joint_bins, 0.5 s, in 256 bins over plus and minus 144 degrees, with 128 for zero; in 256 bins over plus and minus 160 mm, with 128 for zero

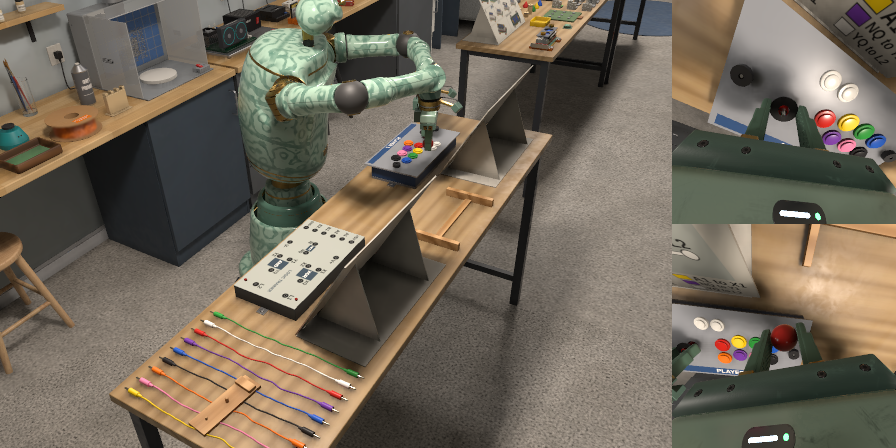R joints 127 38 -110 96 -103 99 -158, 547 -193 145, 1 0 -100, 3 -100 0, 34. L joints 106 16 -90 92 127 -109 110, 515 29 83, -1 -1 -100, -2 -100 1, 36. Torso joints 208. Base. Camera 698 -1941 1035, -21 80 -56, 97 22 -5

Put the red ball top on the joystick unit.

128 128 128 128 128 128 128 56 127 128 128 128 126 129 128 2 128 128 128 128
